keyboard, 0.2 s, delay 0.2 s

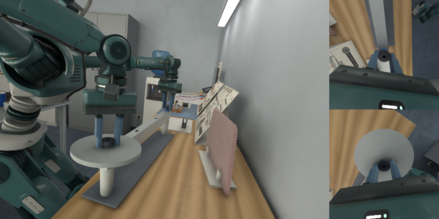R -114 187 418, -1 100 1, -87 -1 -48, 30. L 34 186 895, 0 100 0, -79 0 62, 30. Base. Camera 337, 2 22 97, 99 -11 0

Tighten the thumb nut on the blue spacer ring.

R> a1 e24 x5 L> e24 x5
